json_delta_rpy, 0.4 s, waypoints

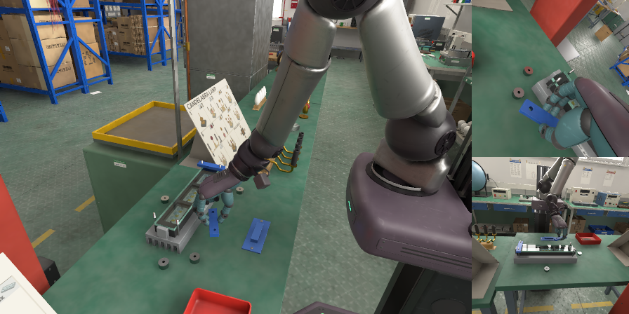R 451 91 897, 2 1 -100, 91 42 3, 18, tips 16 31 124, 23 64 125, 6 64 125, -10 42 56, -22 42 51. Base. Camera 258 587 1376, 24 -84 -49, -95 -30 4

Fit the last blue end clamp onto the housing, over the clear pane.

{"arm": {"position": {"x": 22.7, "y": 9.7, "z": 40.3}, "rotation": {"roll": -0.1, "pitch": 0.1, "yaw": 14.0}, "grip": 0.04, "thumb": {"thumb_x": 0.3, "thumb_y": 8.7, "thumb_z": -2.5}, "index": {"index_x": -0.6, "index_y": -4.6, "index_z": -1.1}, "middle": {"middle_x": -0.3, "middle_y": -4.3, "middle_z": -1.3}, "ring": {"ring_x": -0.2, "ring_y": 0.2, "ring_z": -0.3}, "little": {"little_x": 0.5, "little_y": -0.4, "little_z": 0.2}}, "base": {"forward": -0.1, "left": -0.2, "turn_left": 0.0}}
